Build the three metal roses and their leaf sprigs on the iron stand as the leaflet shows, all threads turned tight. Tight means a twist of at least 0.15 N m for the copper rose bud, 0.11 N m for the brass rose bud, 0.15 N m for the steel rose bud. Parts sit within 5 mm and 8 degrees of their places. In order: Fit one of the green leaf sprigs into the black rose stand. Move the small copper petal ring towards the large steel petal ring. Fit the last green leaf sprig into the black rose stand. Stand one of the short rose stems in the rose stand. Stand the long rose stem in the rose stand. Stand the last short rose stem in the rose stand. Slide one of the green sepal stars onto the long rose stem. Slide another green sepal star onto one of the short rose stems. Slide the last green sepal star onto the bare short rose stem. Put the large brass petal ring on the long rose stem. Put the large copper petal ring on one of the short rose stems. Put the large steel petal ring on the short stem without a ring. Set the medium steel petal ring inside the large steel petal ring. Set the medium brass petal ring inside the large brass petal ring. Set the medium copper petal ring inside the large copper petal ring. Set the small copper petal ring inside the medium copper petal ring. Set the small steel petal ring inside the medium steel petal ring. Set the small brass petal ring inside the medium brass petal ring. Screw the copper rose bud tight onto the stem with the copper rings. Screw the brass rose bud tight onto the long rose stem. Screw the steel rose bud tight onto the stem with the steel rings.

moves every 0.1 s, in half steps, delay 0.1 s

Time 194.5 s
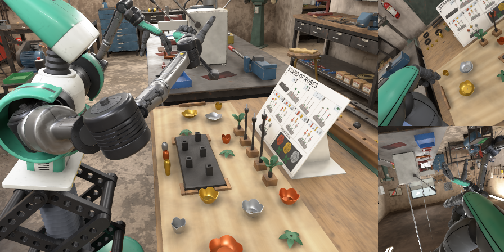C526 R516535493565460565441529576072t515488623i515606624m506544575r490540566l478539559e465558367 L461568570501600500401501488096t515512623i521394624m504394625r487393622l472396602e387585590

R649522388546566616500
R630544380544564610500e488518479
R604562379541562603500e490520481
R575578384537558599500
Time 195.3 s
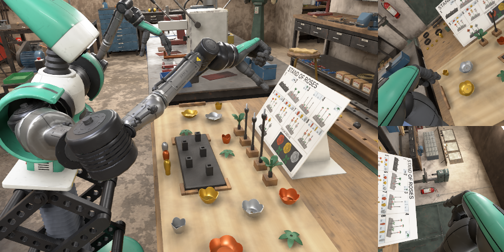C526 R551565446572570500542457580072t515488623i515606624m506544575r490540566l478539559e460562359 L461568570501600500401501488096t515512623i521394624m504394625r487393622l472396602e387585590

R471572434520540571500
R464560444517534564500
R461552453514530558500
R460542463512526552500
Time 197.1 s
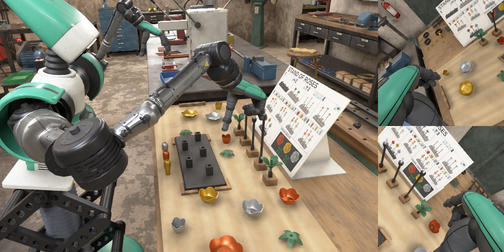C526 R532586428500600500589500546072t515488623i515606624m506544575r490540566l478539559e456564355 L461568570501600500401501488090t515512623i519394624m504420621r488415622l472404606e387585590

Lm502536455r502546450l507559464
Li498500500m502513470r502518458l504534454
Lr501503478l501506469
Ll500499488
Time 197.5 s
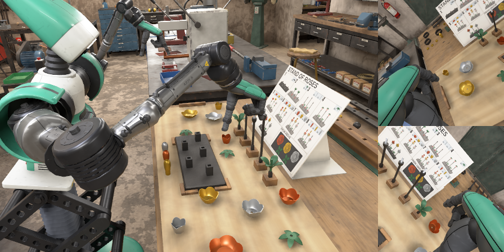C526 R532586428500600500589500546072t515488623i515606624m506544575r490540566l478539559e456564355 L461568570501600500401501488072t515512623i515395624m506456576r490460569l478461565e387585590

Lm500500499
Lr500500498l500500498
L502500500l500500498
L506502499498502500500
L510504497496502500500e506508501
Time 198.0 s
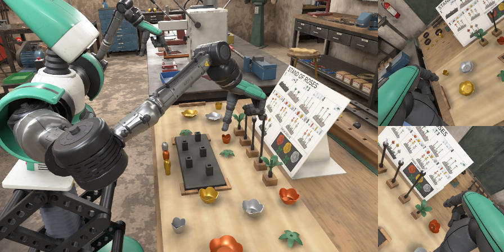C526 R532586428500600500589500546072t515488623i515606624m506544575r490540566l478539559e456563355 L461568570501600500401501488072t515512623i515394624m506456575r490460566l478461560e387585590

L515506496494502499500e512508499
L519508496494504499500e512510499
L523510494492504499500e512508499
L525514491492504499500e514512500
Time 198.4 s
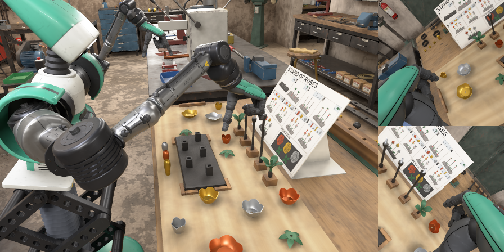C526 R532586428500600500589500546072t515488623i515606624m506544575r490540566l478539559e456563355 L464570569501600496400501491072t515512623i515394624m506456575r490460566l478461559e390586590

L530514487490506497500e518512498
L536512484490506497500e520512498
L538514480488508499500e522512498
L541516476488508499500e528512497
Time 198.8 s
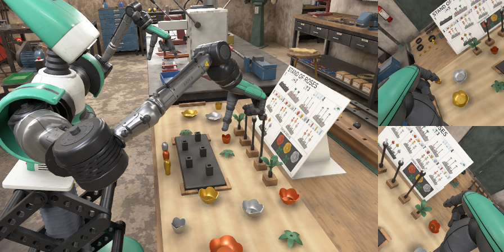C526 R532586428500600500589500546072t515488623i515606624m506544575r490540566l478539559e456564355 L471572567502599489400501494072t515512623i515394624m506456575r490460566l478461559e394588590

L545516473490510497500e533512496
L550514469490510497500e535510496
L550516463490510499500e535506496
L551516459492510499500e539504494
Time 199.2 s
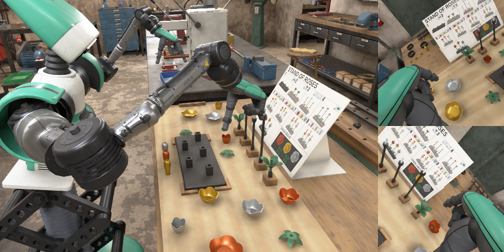C526 R532586428500600500589500546072t515488623i515606624m506544575r490540566l478539559e456564355 L481576561501598481400502501072t515512623i515394624m506456575r490460566l478461559e400589589

L551512455494510497500
L552512451494512497500e543498493
L552512449496512498500e543490493
L550512449498512498500e541486492
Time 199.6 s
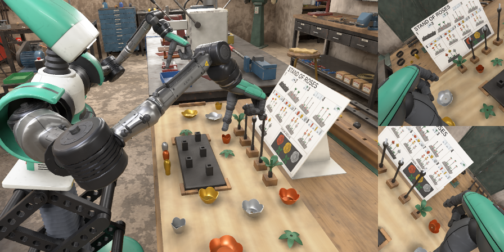C526 R532586428500600500589500546072t515488623i515606624m506544575r490540566l478539559e456564355 L491579551500597477400502510072t515512623i515394624m506456575r490460566l478461559e410588588

L548510449500510498500e537480492
L546510449502510498500e537476492
L543510452504508498500e535472492
L539512456506508499500e529472493
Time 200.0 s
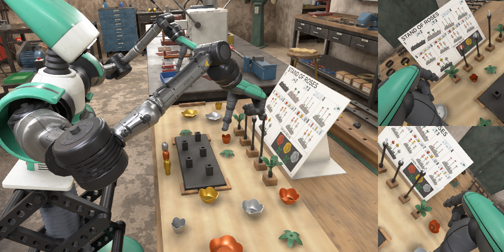C526 R532586428500600500589500546072t515488623i515606624m506544575r490540566l478539559e457564355 L501581541498598478402502517072t515512623i515394624m506456575r490460566l478461559e418584586

L536510462506506497500e525468493
L534510466508504497500e523466492
L531510471510504499500e521466492
L529508477510504499500e519464492
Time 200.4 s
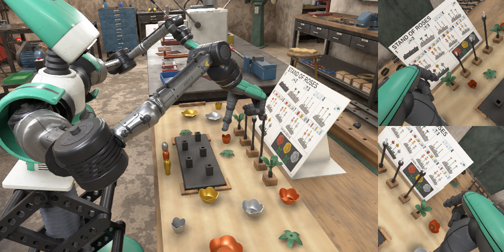C526 R532586428500600500589500546072t515488623i515606624m506544575r490540566l478539559e456564355 L509583533498599484402502521072t515512623i515394624m506456575r490460566l478461559e424577584

L526508485510502497500e513466493
L521508490510500497500e511468493
L519506494510500497500e507470495
L516506498510498497500e507472495
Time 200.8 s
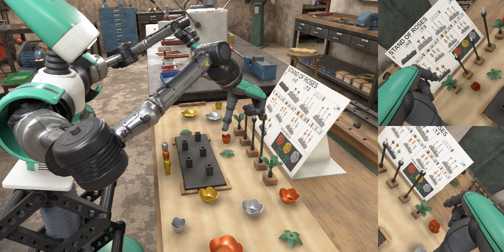C526 R532586428500600500589500546072t515488623i515606624m506544575r490540566l478539559e456563355 L514585531498600491403500523072t515512623i515394624m506456575r490460566l478461559e426570583

L516504500508498497500e502474496
L514502504508498499500e505476494
L512500503506500499500e502482496
L508502505506500499500e500486498
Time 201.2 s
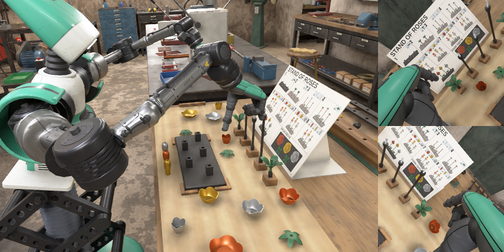C526 R532586428500600500589500546072t515488623i515606624m506544575r490540566l478539559e456564355 L518586531499600498402500522072t515512623i515394624m506456575r490460566l478461559e427565582

hold
L502500502
L500500500
hold
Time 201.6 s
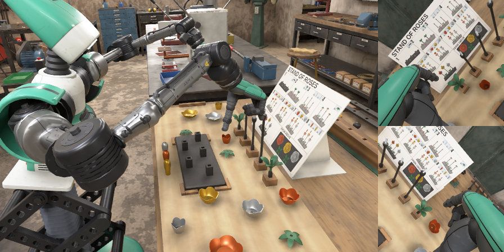C526 R532586428500600500589500546072t515488623i515606624m506544575r490540566l478539559e457564355 L519587532500600500402500522072t515512623i515394624m506456575r490460566l478461559e427564581

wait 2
L519518496500492500500t500497501i500502501
L537540492500486500500t500492502i500508502
L554562488500480500500t500489501i500512501
L564570487500476498500t500488500i500511500
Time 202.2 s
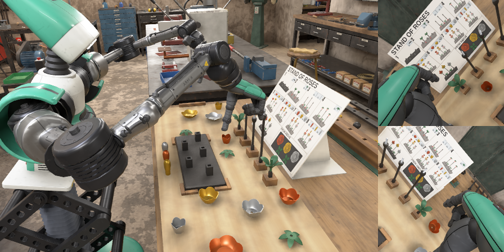C526 R532586428500600500589500546072t515488623i515606624m506544575r490540566l478539559e457564355 L524592531500600500401500516063t515507625i515402626m506456575r490460566l478461559e432566579

L568576485500474498500t500490500i500507499
L568576483500474498500t500489500i500508500e551512461
L562572485500476498500t500496500i500504500m500500499
L556560488500478496500t501485499i501516499m500500497r500500498l501499498
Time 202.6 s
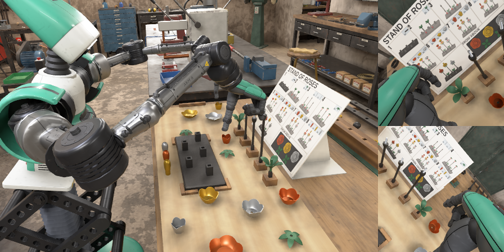C526 R532586428500600500589500546072t515488623i515606624m506544575r490540566l478539559e456563355 L538607528500600499400500498042t515492625i515414626m506456575r490460566l478461559e442569572

L543550491500482498500t500498500i500502500m500501500r500500501l501500500
L533536494500486498500t500496500i500505500m500500501r500500501
L519520496t499503500i499496500l500500501
hold
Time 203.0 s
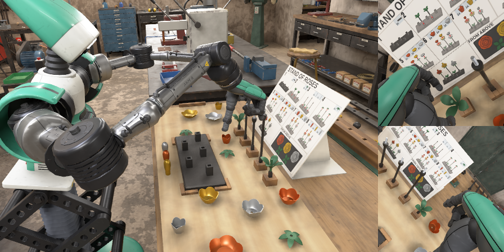C526 R532586428500600500589500546072t515488623i515606624m506544575r490540566l478539559e456563355 L546617526500600499401500486033t515486625i516421626m506457574r490460566l479461559e448572566

hold
hold
hold
hold
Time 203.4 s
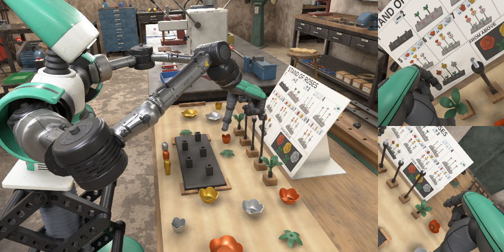C526 R532586428500600500589500546072t515488623i515606624m506544575r490540566l478539559e456563355 L546617526501600499401501486036t515488624i515418625m506456574r490460566l479461560e448572566

hold
L498498502
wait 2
L500498500
hold
L500506500
L500518498
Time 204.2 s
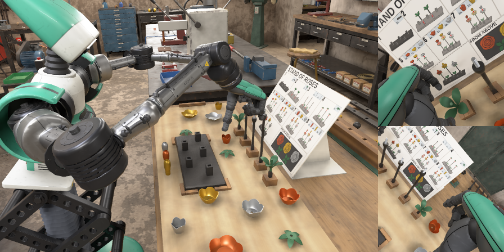C526 R532586428500600500589500546072t515488623i515606624m506544575r490540566l478539559e456563355 L546617526501600499401501486036t515488624i515418625m506456574r490460566l479461560e447572566

L500528498
L500534500
L500536500
L498534500
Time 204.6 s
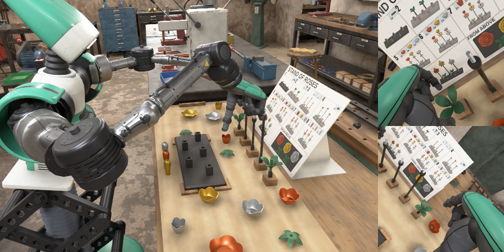C526 R532586428500600500589500546072t515488623i515606624m506544575r490540566l478539559e456563355 L546623526501600499401501486036t515488624i515418625m506456574r490460566l479461560e448575566

L498528500e500504500
L498524500
L500518500
L500518500
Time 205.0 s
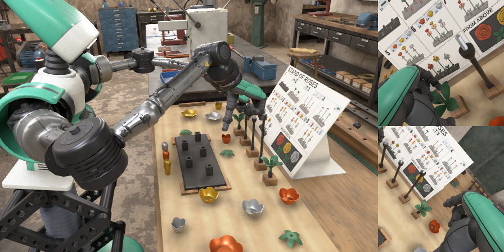C526 R532586428500600500589500546072t515488623i515606624m506544575r490540566l478539559e456563355 L546629526501600499401501486036t515488624i515418625m506456574r490460566l479461560e448576566

L500512500
hold
hold
hold
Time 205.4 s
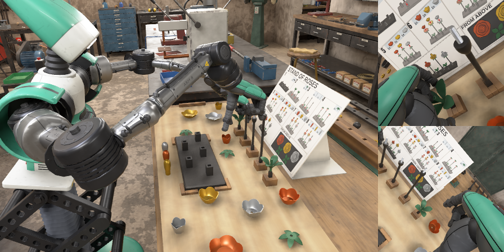C526 R532586428500600500589500546072t515488623i515606624m506544575r490540566l478539559e456563355 L546631526501600499401501486036t515488624i515418625m506456574r490460566l479461560e448576566

Lt500494500i500505500
hold
Lt500495500i500505500
Lt500496500i500505500
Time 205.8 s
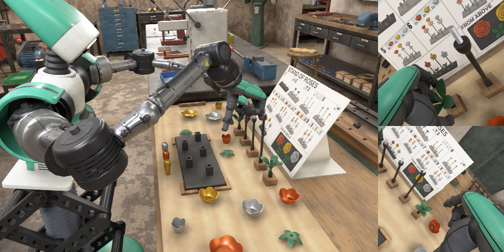C526 R532586428500600500589500546072t515488623i515606624m506544575r490540566l478539559e456563355 L546631526501600499401501486028t515483624i515423625m506456574r490460566l479461560e448576566

Lt500496500i500505500
Lt500496500i500505500
Lt500496500i500505500
Lt500496500i500505500
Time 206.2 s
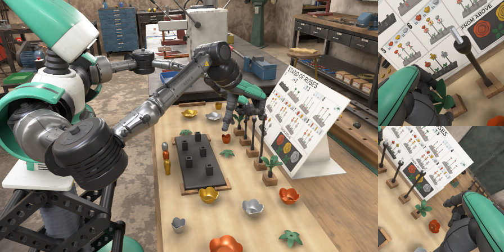C526 R532586428500600500589500546072t515488623i515606624m506544575r490540566l478539559e456563355 L546631526501600499401501486021t515478624i515429625m506456574r490460566l479461560e448576566

Lt500496500i500505500
Lt500496500i500505500
Lt500495500i500505500
Lt500495500i500505500
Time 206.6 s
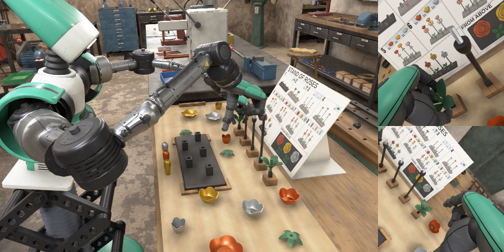C526 R532586428500600500589500546072t515488623i515606624m506544575r490540566l478539559e456563355 L546631526501600499401501486013t515473625i515435626m506456574r490460566l479461560e448576566

Lt500495500i500506500
Lt500495500i501506500
Lt500495500i501506500
Lt500497500i500501500
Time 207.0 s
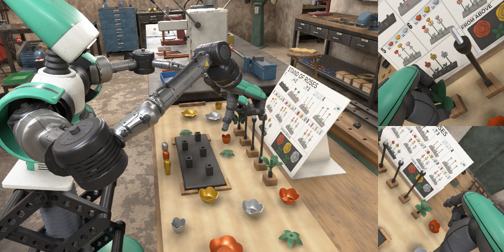C526 R532586428500600500589500546072t515488623i515606624m506544575r490540566l478539559e456563355 L546631526501600499401501486005t515468625i516441626m506456574r490460566l479461560e448576566

Lt500496498i500505498m500500499r500500499
Lt501491497i502510496m500500497r500500497l500500498
Lt501488496i502512496
Lm500500497r500500497l501500497
Li501508497m500500497r500500497
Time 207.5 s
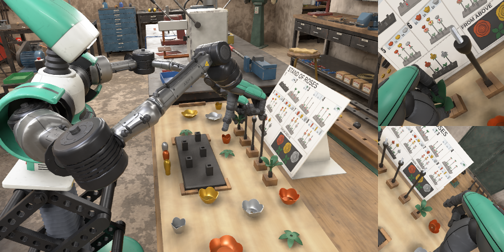C526 R532586428500600500589500546072t515488623i515606624m506544575r490540566l478539559e456563355 L546631526501600499401501486001t516466624i516445625m506456572r490460563l479461557e448576566

Lt500491497m500500497r500500497l501499498
L500492500m500500497r500500497l500500498
L500482500
L498468500m500500497r500499497l500500498
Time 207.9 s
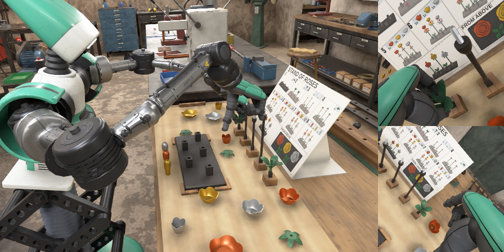C526 R532586428500600500589500546072t515488623i515606624m506544575r490540566l478539559e456563355 L547630526501600499401501486000t516465623i516445624m506455568r490460560l479460554e448576566

L498458500
L490456495t501491498i501507498m500500497l500499498
L475460485m500500497r499499498l500499498
L460468476
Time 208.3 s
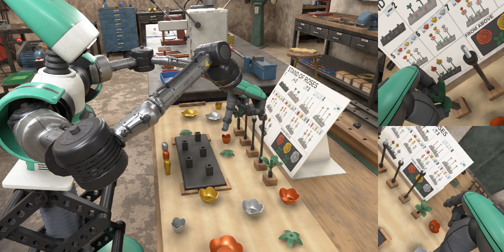C526 R532586428500600500589500546072t515488623i515606624m506544575r490540566l478539559e456563355 L544622525501600499401501486001t515465623i516444624m506455565r490459557l479459552e447573567

L449474468e484482516
L440478463i501508497m500500498r500498499l500499499
L430480458500500502500
L423480451
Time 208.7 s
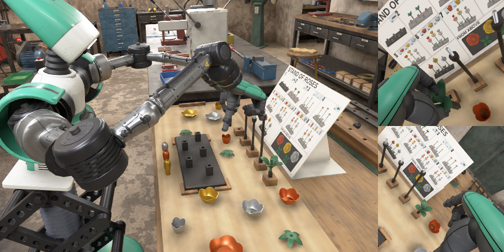C526 R532586428500600500589500546072t515488623i515606624m506544575r490540566l478539559e456564355 L532617517501600499401501486000t516465623i516445624m506455563r490457556l478458551e443571571

L415480446
L410480444e487484511
L408482444e494484503
L408482444e498486500
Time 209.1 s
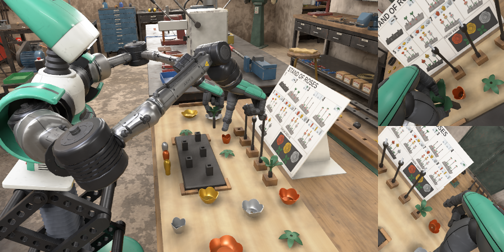C526 R532586428500600500589500546072t515488623i515606624m506544575r490540566l478539559e456564355 L515613506501600499401501486000t516465623i516445624m506455563r490457556l478458551e440568573

L410484444e505488492
L417486447500498502500e509488491
L427488454e511486487
L438490461
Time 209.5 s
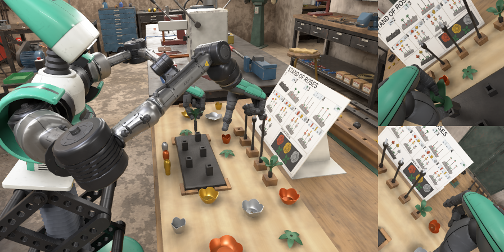C526 R532586428500600500589500546072t515488623i515606624m506544575r490540566l478539559e456564355 L498611495501600499401501485000t516465623i516445624m506455563r490457556l478458551e441566572

L451492468
L468496480
hold
L496498498
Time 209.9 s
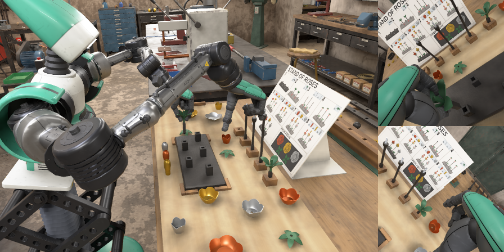C526 R532586428500600500589500546072t515488623i515606624m506544575r490540566l478539559e456563355 L491610491501600499401501485000t516465623i516445624m506455563r490457556l478458551e443565570

hold
hold
hold
L500512496506500499500
L501524494512500497500
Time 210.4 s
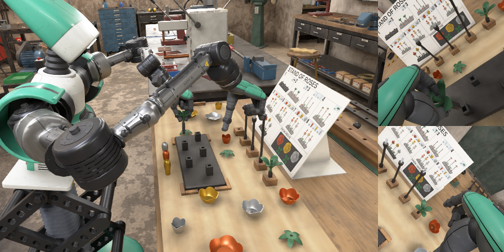C526 R532586428500600500589500546072t515488623i515606624m506544575r490540566l478539559e456563355 L491611491501600500401501485000t516465623i516445624m506455563r490457556l478458551e443565570

L498530496510500497500
L498526498506500499500
L498520500
L500516500
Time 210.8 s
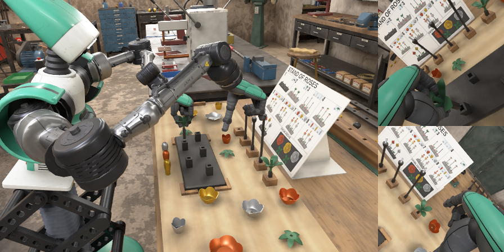C526 R532586428500600500589500546072t515488623i515606624m506544575r490540566l478539559e456563355 L491616490501600506401502485000t516465623i516445624m506455563r490457556l478458551e446566567

L500510500
L500508500
L500508500
L500508500
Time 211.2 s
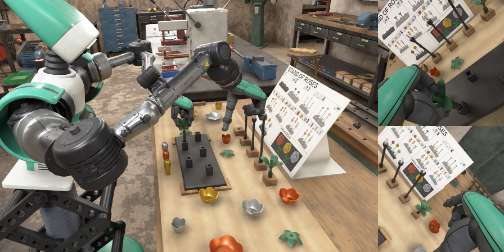C526 R532586428500600500589500546072t515488623i515606624m506544575r490540566l478539559e456563355 L491618490502600506401502485000t516465623i516445624m506455563r490457556l478458551e446567567

L498506500
L498502500
Lt502491497i501507498
hold
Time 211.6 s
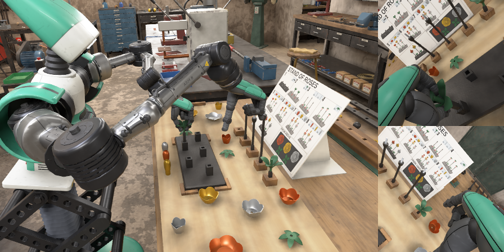C526 R532586428500600500589500546072t515488623i515606624m506544575r490540566l478539559e456563355 L491619490502600506401502485000t516465623i516445624m506455563r490457556l478458551e446568567

L500500500
L500508500e500494500
L500516500e502502496
L500520500e502506498
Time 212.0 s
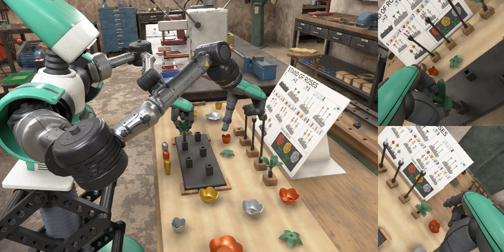C526 R532586428500600500589500546072t515488623i515606624m506544575r490540566l478539559e456564355 L491621490502600506401503485000t516464623i516444625m506455563r490457556l478458551e446568567

L498520500
L498518500
L498516500
L500514500
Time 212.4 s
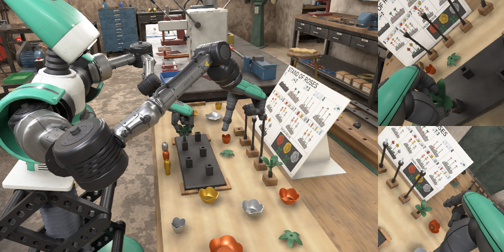C526 R532586428500600500589500546072t515488623i515606624m506544575r490540566l478539559e456564355 L491625490502600506401502485000t516464623i516444625m506455563r490457556l478458551e447570567

L500510500
L500506500
hold
hold
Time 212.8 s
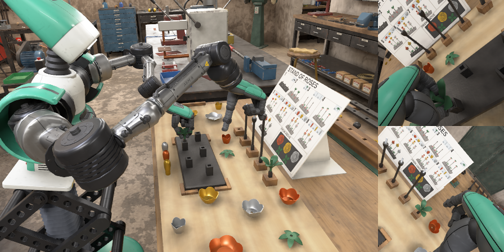C526 R532586428500600500589500546072t515488623i515606624m506544575r490540566l478539559e457564355 L491627490502600506401503485001t516465623i516443625m506455563r490457556l478458551e447570567

Lt500496499i500504499
Lt500501500i500501500
Li500499500
Lt500501500i500499500
Lt501501500i500498500
Lt500502500i499498500
Lt500510501i499488500m500501504r500502504l500501503
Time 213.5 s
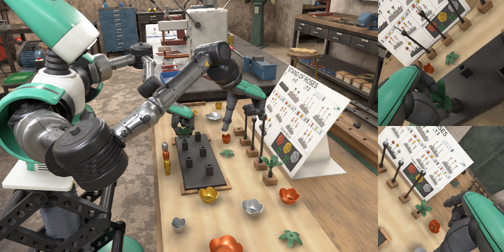C526 R532586428500600500589500546072t515488623i515606624m506544575r490540566l478539559e457564355 L491627490502600506401502485005t516467623i516441625m506455562r490457556l478458551e447570567

Lt499516501i499483500
Lt499518500i500481500m500501508r500502507l501502505
Lt499511500m500500505l500500503
Lt500506500m500499505r500500504l500499503
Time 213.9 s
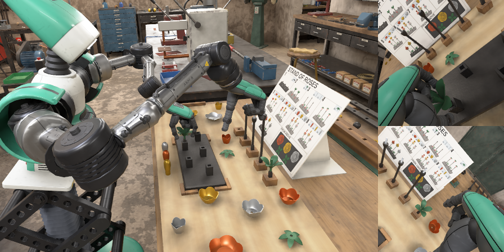C526 R532586428500600500589500546072t515488623i515606624m506544575r490540566l478539559e456564355 L491627490502600506401502485032t515486624i515420625m506456570r490460563l478460556e447570567

Lm500500504r500500502l500500502
Lt500501500m500500505r500500502
Lm500500505
L500490500m500500504r500500501l501500501
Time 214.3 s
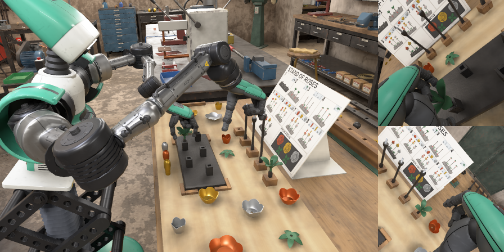C526 R532586428500600500589500546072t515488623i515606624m506544575r490540566l478539559e457564355 L491627490502600506401503485035t515488624i515419625m506456575r490459565l478460558e447570567

L500472500
L500450500m500500499l500500501
L500434500m500500498l500501501
L498432500m500500498e494466501
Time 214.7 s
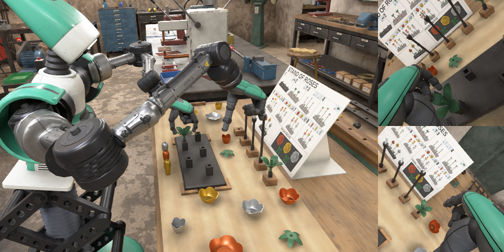C526 R532586428500600500589500546072t515488623i515606624m506544575r490540566l478539559e457564355 L491618490502600506401503485035t515488624i515419625m506456576r490460566l478460559e446567567

L498442500
L500460500m500500499
L500482500
hold
